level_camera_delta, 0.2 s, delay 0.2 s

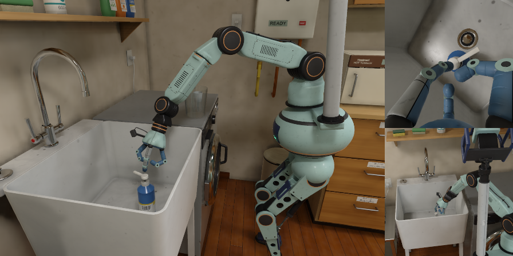R -184 517 827, -32 84 -43, 8 48 87, 10, tips 0 1 146, 16 9 111, -16 9 110. Camera 1290, 0 39 92, 100 0 0

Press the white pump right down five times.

R497521500500500500499t500498501i500500497m500500498
